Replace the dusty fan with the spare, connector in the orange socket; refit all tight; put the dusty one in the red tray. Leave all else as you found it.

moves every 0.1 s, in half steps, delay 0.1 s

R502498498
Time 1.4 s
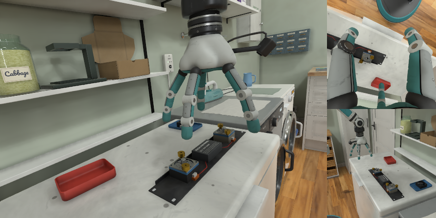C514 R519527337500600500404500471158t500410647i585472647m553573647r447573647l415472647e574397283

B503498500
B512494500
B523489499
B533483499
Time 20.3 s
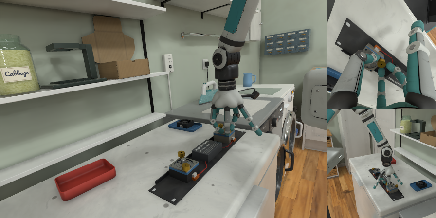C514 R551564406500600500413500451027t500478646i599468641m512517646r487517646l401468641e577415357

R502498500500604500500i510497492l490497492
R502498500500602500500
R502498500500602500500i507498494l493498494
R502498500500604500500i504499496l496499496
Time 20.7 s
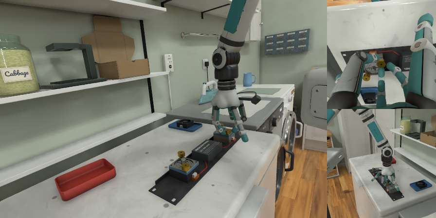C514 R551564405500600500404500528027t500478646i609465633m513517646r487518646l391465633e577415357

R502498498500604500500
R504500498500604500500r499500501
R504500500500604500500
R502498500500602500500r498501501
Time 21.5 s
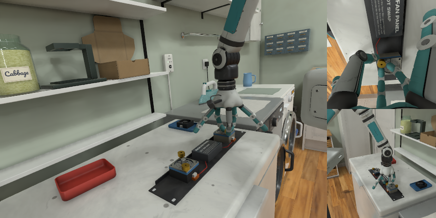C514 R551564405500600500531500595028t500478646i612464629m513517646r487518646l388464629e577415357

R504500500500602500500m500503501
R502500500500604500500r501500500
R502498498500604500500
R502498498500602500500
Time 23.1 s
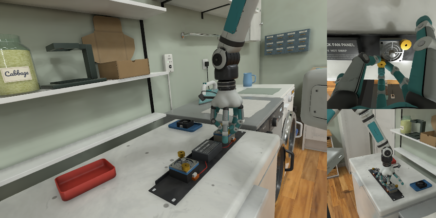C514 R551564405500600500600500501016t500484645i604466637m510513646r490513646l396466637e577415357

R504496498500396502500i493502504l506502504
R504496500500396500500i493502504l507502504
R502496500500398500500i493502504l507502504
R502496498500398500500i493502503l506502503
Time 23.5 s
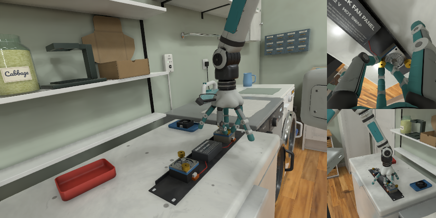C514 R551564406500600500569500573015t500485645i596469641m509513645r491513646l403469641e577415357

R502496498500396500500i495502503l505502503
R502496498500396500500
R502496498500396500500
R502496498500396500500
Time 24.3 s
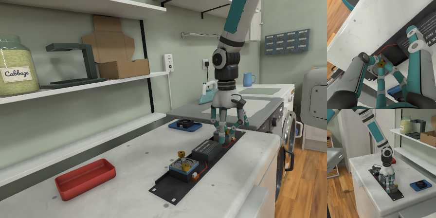C514 R551564406500600500426500568015t500485645i589471645m509513645r490513646l411471645e577415357

R502496498500396500500
R502496498500396500500
R502496498502396500500
R502498498502396500500m492490493r509490493
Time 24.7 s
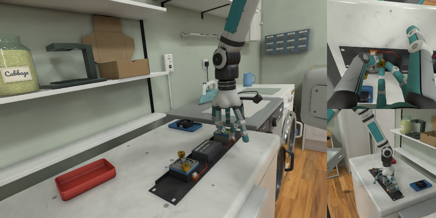C514 R551564406500600500400500494015t500485645i589471645m510513646r491513646l411471645e577415357

R502496498500398500500
R502496498500398500500
R504498498500396500500
R504496498500396500500
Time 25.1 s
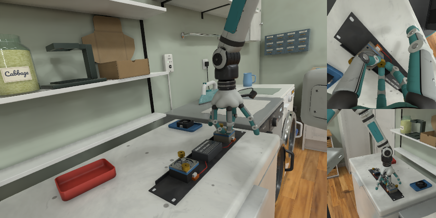C514 R551564406500600500434500425015t500484645i589471645m509513646r491513646l411471645e577415357

R502496498500396500500t500507497m496495497r505495497
R502496498502396500500t500501500m501500500r501500500
R502496498502438500500t500499500r500501500
R502498500500520500500m500501500r500501500
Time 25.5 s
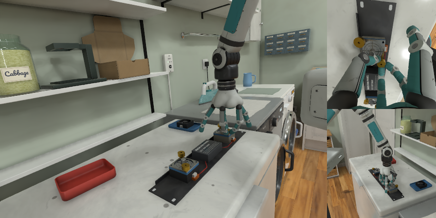C514 R551564405500600500508500400017t500483646i589471645m510513646r490513646l411471645e577415357

R504498500498582502500t500500499m500501500
R504498500500602502500t500499499r499501499
R502498498500604500500t500498499m501502499r498502499
R502498498500604500500
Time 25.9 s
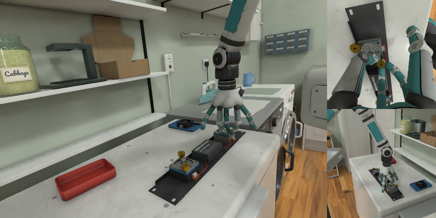C514 R551564406500600500466500406020t500482646i589471645m511514646r490515646l411471645e577415357

R502498500500604500500r498501500
R502498500500602500500t500499501i511496493m501502501r499501501l489496493
R502498498500602500500t500499501i515495491r499501501l484495490
R502498498500604500500t500498501i515495490r499501501l482494488
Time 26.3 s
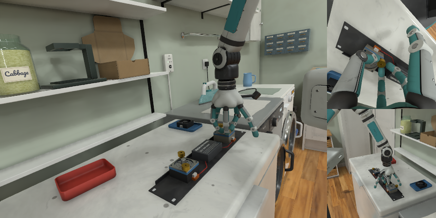C514 R551563406500600500409500458024t500480645i591471644m512516646r488516646l409471644e577415357

R502498500500604500500i514496490m501501500l486496490
R502498500500604500500i510497492l491497493
R502498498500604502500r500501500
R502498498500602502500i503499497l498499498
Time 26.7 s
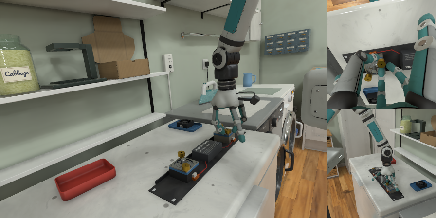C514 R551563406500600500407500536027t500478646i609465632m513517646r487517647l390464632e577415357

R504498500500602500500
R504500500498604500500
R502500500498604502500r497501501l499500499
R502498500500602500500
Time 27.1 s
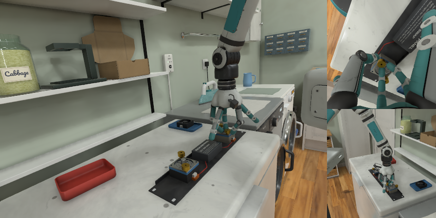C514 R551564405500600500461500592027t500478646i612464630m513518646r488517646l389464631e577415357

R502498498500602500500r499500500l498499498
R502498498500604500500
R504498500500604500500
R504498500500602500500l499500499
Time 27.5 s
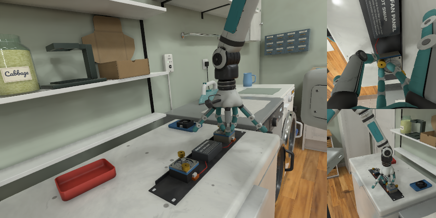C514 R551564405500600500547500588027t500478646i612464629m513516646r487518646l388463630e577415357

R502500500500604500500
R502498500500604500500m500502501
R502498498500602500500
R502498498500602500500t500502500m499499500r501499500
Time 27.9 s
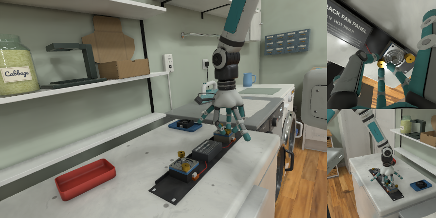C514 R551564406500600500593500537028t500478646i612464629m513517646r487518646l389464631e577415357

R502498498500604500500t500504500m498496500r503497500
R502498498500594500500t500504500
R502498500502554500500t500504500m497496500r503496500
R502498500502516500500t500501500m499500500r500499500
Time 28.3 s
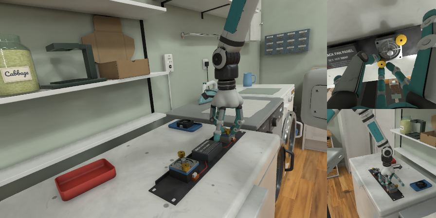C514 R551564405500600499593500463022t500481646i612464629m511515646r489516647l389464631e577415357

R504498498500502500500t500505498i499500501m497497498r503496498l499500499
Rt500510494i496501504m495492495r506492495l502501502
R502498498500490500500t500515491i494502505m492489492r508489492l505501504
R502498498500452500500i494502505m493491493l507502506
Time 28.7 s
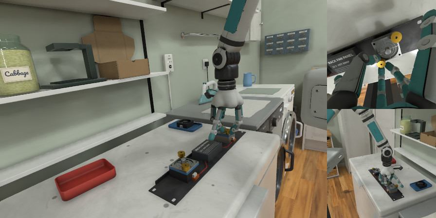C514 R551564405500600500590500456017t500483646i611464630m510513646r490514646l390465632e577415357

R502498498500414500500t500514492i494502505m493490494r508489493l507502505
R502496498500398502500i494502505l506502505
R502496498500396502500i494502504l505502504
R502496500500396500500i494502504m492490493r507489493l505502504
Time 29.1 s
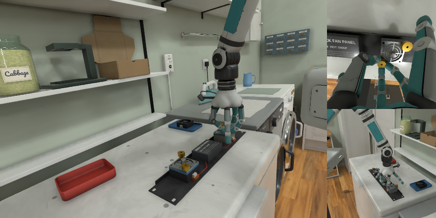C514 R551564405500600500600500509016t500484645i604466637m510513646r491514646l398467638e577415357

R502496500500396500500i493502504l502501501
R502498498500396500500i493502504
R502496498500396500500i493502504
R502496498500398500500i494502503l503501502
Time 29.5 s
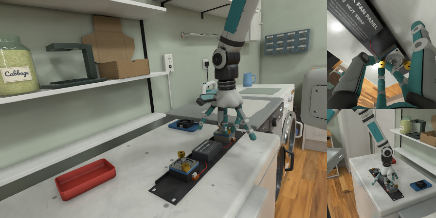C514 R551564406500600500563500578016t500484645i596469642m509513645r490513646l402468641e577415357

R502498498500398500500i495502502l505501503
R504496498500396500500
R504496498500396502500
R502498498500396500500
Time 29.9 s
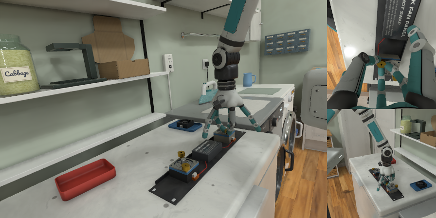C514 R551564406500600500489500599016t500484645i589471645m509513645r490513646l405469643e577415357

R502496498500396500500
R502496498500398500500
R504498500500398500500m494490494r509489492l501501500
R504496500500396500500
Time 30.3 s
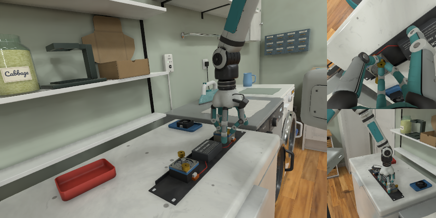C514 R551564405500600500421500562016t500484645i589471645m508513645r490513646l406469643e577415357

R502496498500396500500l502501501
R502498498500396500500l503501501
R502496498500396500500
R502496498500396500500
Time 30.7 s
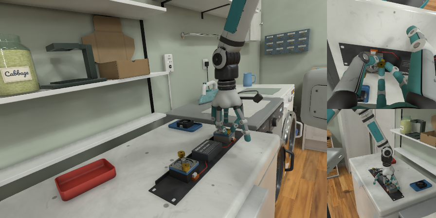C514 R551564405500600500401500486016t500484645i589471645m509513645r490513646l408470644e577415357

R502498500502398500500
R502496500502398500500
R502496498500396500500
R502498498500396500500t500511494m495492495r506491494l501500500
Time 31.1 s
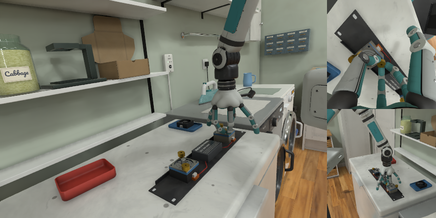C514 R551564405500600500440500420016t500484646i589471645m509513645r490513646l410471645e577415357

R504496500500396502500t500504498m498497498r502497498
R504496498500402502500t500499500m500501500r500501500l499500500
R502498498500468500500l499500500
R502498500500552500500m501500500r500501500
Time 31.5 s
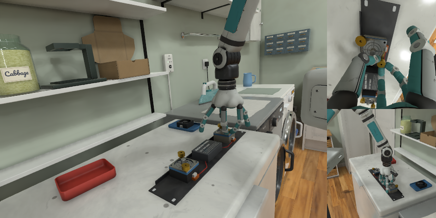C514 R551563405499600500514500401018t500483646i589471645m509513646r490514646l411471645e577415357

R502498500500594500500t500500499m501501500
R502498498500604500500t500498500i502499499m502502500r498502500l499500499
R502498498500604500500t500497500m501503500
R502498498500604500500
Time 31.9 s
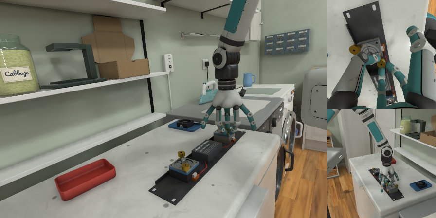C514 R551563405500600500459500409021t500481646i589471645m511515646r489515646l410471645e577415357

R502498500500604500500i507498497l493497497
R502498500500602500500i512496493m501501500r499501500l489496494
R504498500500602500500t500499500i513496492l484494490
R504498498500604500500t500499501i513496491l488496491
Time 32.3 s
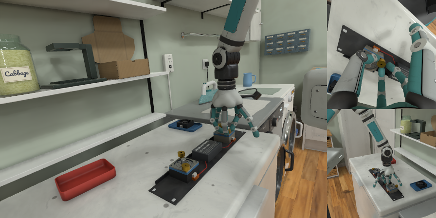C514 R551563406500600500406500466025t500479646i596469641m512517646r488517646l403469641e577415357

R502498498500604502500i510497493l490497492
R502498498500604502500i508497494m500501501l494498494
R502498500500604500500
R502498500500602500500i502499498l497499498
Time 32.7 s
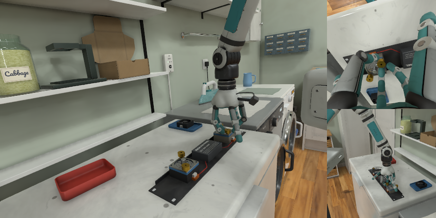C514 R551563405500600500410500544027t500478647i610464631m513517646r487517646l390464632e577415357

R502498498500602500500
R504498498500604500500r498501501
R504500500500604502500
R502500500500602502500
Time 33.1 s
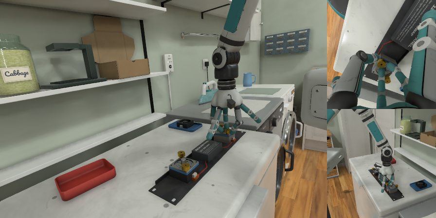C514 R551563405500600500468500595027t500478647i612464630m513518647r488517646l387463629e577415356

R502498498498602500500i501500499
R502498498500604500500
R502498500500604500500
R502498500500604502500i502499498m500502500
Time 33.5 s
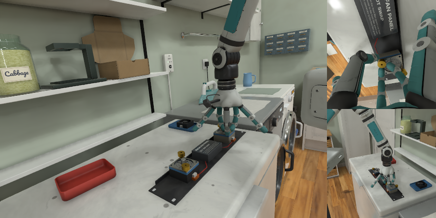C514 R551563405500600500545500589027t500478647i611464631m513516646r487518646l387463629e577415357

R504498500500604500500
R504498500500602500500
R502498498500602500500t500501500i501500499
R502498498500604500500t500504500m498497500r502497500
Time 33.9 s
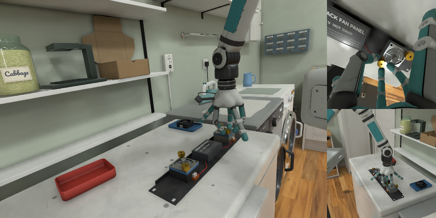C514 R551563406500600500595500530028t500478647i613463629m513518646r487518646l387463629e577415357

R502498498500604500500t500505500r503496500
R502498500500578500500t500505500m497496500
R502498500500536500500m497496500r503496500
Rt500504498i501499499m499498499r501498499l501500501
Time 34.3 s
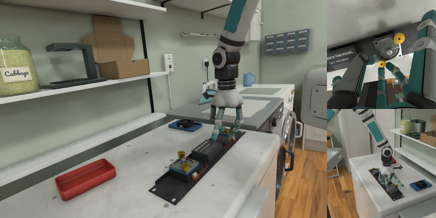C514 R551563405500600500591500459020t500482647i611464631m511515646r489515647l387463629e577415357

Rt500510494i499500501m496494496r504494496l504501503
Rt500515491i495501504m493490493r507491493l506502505
Ri493503506r507491493l506502505
R504498498502494500500t500514491i493502505m493490493r506491493l506502505
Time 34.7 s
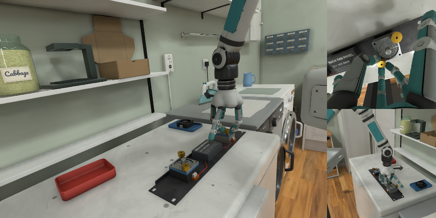C514 R551564405500600500590500456017t500484646i610464632m510514646r491513646l391465632e577415357

R504498500502456500500t500514491i494502505l506502505
R504496500500416500500i494502504l506502504
R502496500500400500500i494502504r507492495l506502504
R502496498500398500500m496489494l506502504
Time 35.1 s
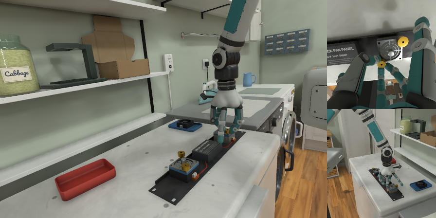C514 R551564406500600500599500488016t500484646i602467638m508514645r490512645l398467638e577415357

R502496498500396500500i495502503l507502504
R504496500500396500500i494502503r508492494l507502504
R502496500500396500500
R502496500500396500500t500514492i496501502l505502502
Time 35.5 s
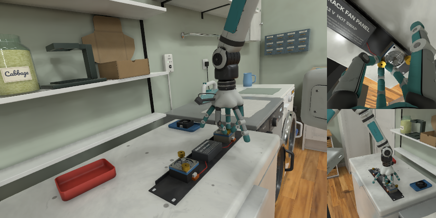C514 R551564405500600500578500562016t500484646i595469642m509514646r490512645l406469643e577415357

R502496500500398500500i496501502m496488493
R502496498500398500500
R502496498500396500500
R502496498500396500500
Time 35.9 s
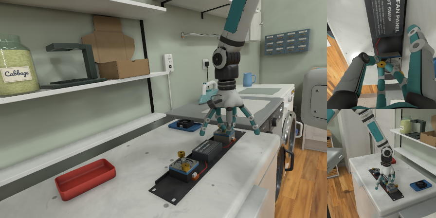C514 R551564406500600500511500599016t500484646i590470645m509514646r490512645l411471645e577415357

R502496498500396500500
R502496498500396500500
R502496498500398500500
R502496498500398500500
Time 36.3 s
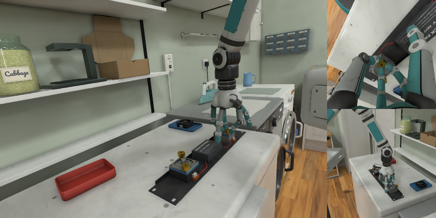C514 R551564406500600500436500577016t500484646i590471645m509514645r490512645l411471645e577415357

R502496498500396500500
R502496498500396500500
R502496498500396500500
R502496498500396500500
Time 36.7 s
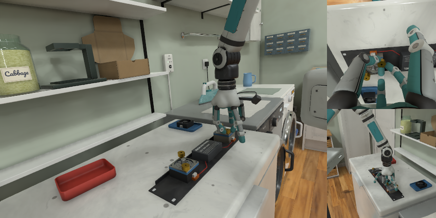C514 R551563406500600500400500508016t500484646i590471645m509514645r490512645l411471645e577415357

R502496498500396500500
R504496498500398500500
R504496498500398500500
R504496498500396500500
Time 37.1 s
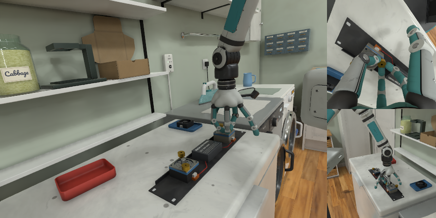C514 R551563406500600500424500435016t500484646i590471645m510514645r491513645l411471645e577415357

R502496498502396500500
R502496498502396500500
R504494498500398500500
R504496498500430500500
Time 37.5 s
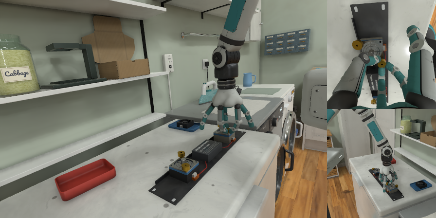C514 R551563406500600500494500400016t500484646i590471645m510513645r492513645l411471645e577414356

R502498500500472500500m495488493r505492495
hold
Rt500511494i499501500m496490494r504495496l501500501
Rt500509495m497491495r503496497
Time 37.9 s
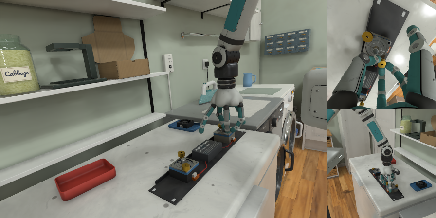C514 R551562406500600500526500403016t500484646i590471645m510513645r491513645l411471645e577414356

R504498498
R504494498r502495498
R504482498
R500472498500504500500
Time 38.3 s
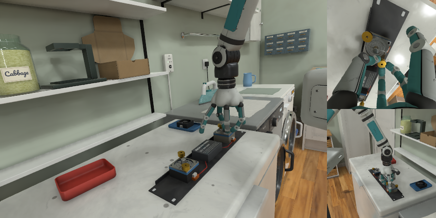C514 R551562405500600500526500403017t500484646i589472645m511513645r491513645l411471645e577414356

R493464493500516500500
R485466488500534500500
R476478482500560502500t500510495m496491495r503495497
R472492481498578502500t500512493m495490494r504494496
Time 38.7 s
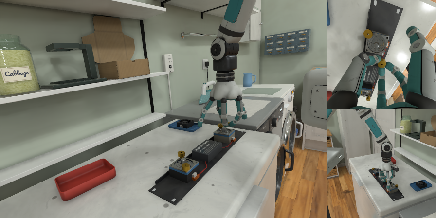C514 R549556404500600500512500401017t500484646i589472645m511513645r491513645l411471646e578410351

R472498481498584500500t500513492m494489493r505493495
R470498481500584500500t500514492m493488493r505492496
R470498479500584500500r504492496
R471498477500586500500
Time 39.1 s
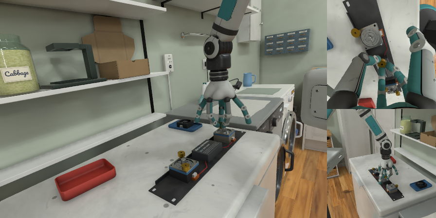C514 R542555400500600500452500412016t500484646i589472645m511513645r492513645l412471646e575410349

R472498479500586500500
R472502481500580502500
R474512483498566502500
R482526486498548500500
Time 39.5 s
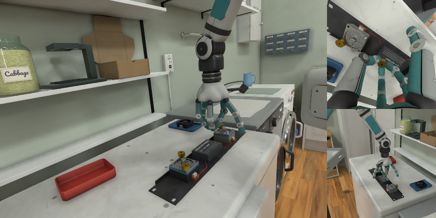C514 R535555396500600500409500458016t500484646i589472645m510513645r491513645l412471646e572410347

R491538491500524500500
R500540496t500509495m496492495r503495497
R502530500t500502499m499498499r501499499
R504518500t500499500m500501500r500501500
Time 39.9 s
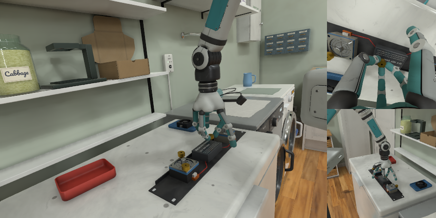C514 R532563394500600500402500480016t500484646i589472645m510513645r491513645l412471646e567415350

R504508498m500501500r500501500
Rm501501500r499501500
Rt500499500
R502498500t500497500i502499499m502502500r498502500l498499499
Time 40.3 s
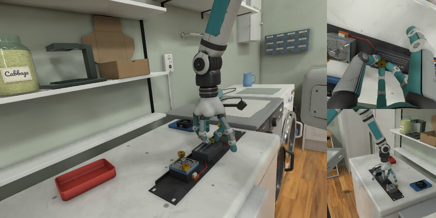C514 R532566394500600500402500479020t500482646i589472645m511515646r490514645l412471646e566416352

R502498500500502500500
Ri504499498m501501500l496499498
R502490500t500499500i511496494l487496493
R502476500t500499500i513496492m500501501r499501501l485495491
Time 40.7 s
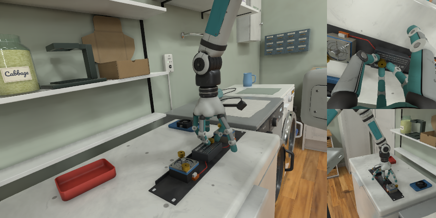C514 R532566394500600500402500480024t500479646i590471644m512517646r489516645l410470645e566416352

R504462500i516495490r499501501l484495489
R504452502i513496491l489496491
R507460507500526500500i508497493r499501500
R512478515500564500500i504498496r499501500l496499496
